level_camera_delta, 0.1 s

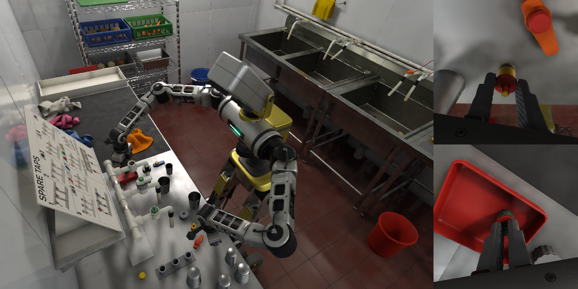R -392 1044 924, 0 100 0, 24 0 97, 8. L 64 1056 553, 20 98 6, -27 0 96, 26. Base. Camera 1095, 5 68 73, 100 -7 0

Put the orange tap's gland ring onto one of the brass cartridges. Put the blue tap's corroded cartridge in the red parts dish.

R500500500501500499532 L500500500500500500515
